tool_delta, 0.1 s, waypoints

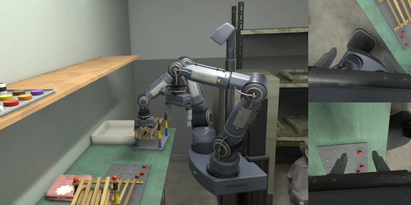R -79 617 1659, 0 100 1, 99 0 -13, 60. L 89 383 1211, 0 100 0, -62 0 79, 110. Base. Camera 793, -1 24 97, 100 4 0

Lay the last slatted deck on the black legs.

R449486516500499500500 L500500500500500501500 B500500500
